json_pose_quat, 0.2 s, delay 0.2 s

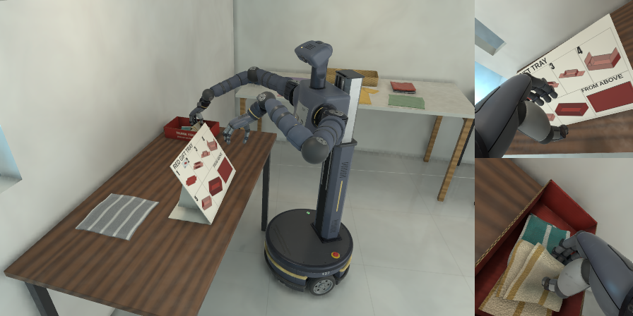R 584 -503 842, -11 6 -99, 84 -53 -12, 31, tips 15 24 125, 21 70 126, 4 69 126, -13 70 122, -28 72 109. L 479 156 1054, 10 -2 -99, -97 23 -10, 52, tips 15 -13 124, 21 -80 125, 4 -80 126, -13 -81 122, -27 -83 110. Base. Camera 753 1405 1703, -19 -85 -50, -97 22 -1
{"right": {"position": [0.584, -0.503, 0.842], "rotation": [0.053, -0.874, -0.482, 0.033], "gripper": 0.031, "thumb": [0.015, 0.024, 0.125], "index": [0.021, 0.070, 0.126], "middle": [0.004, 0.069, 0.126], "ring": [-0.013, 0.070, 0.122], "little": [-0.028, 0.072, 0.109]}, "left": {"position": [0.479, 0.156, 1.054], "rotation": [0.033, -0.620, 0.783, -0.040], "gripper": 0.052, "thumb": [0.015, -0.013, 0.124], "index": [0.021, -0.080, 0.125], "middle": [0.004, -0.080, 0.126], "ring": [-0.013, -0.081, 0.122], "little": [-0.027, -0.083, 0.110]}, "base": [0.000, 0.000, 0.000]}

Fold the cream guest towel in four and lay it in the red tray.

{"right": {"position": [0.590, -0.507, 0.846], "rotation": [0.034, -0.875, -0.483, 0.020], "gripper": 0.043, "thumb": [0.015, 0.016, 0.125], "index": [0.021, 0.078, 0.126], "middle": [0.004, 0.078, 0.126], "ring": [-0.013, 0.078, 0.122], "little": [-0.028, 0.080, 0.110]}, "left": {"rotation": [0.034, -0.621, 0.782, -0.041]}}
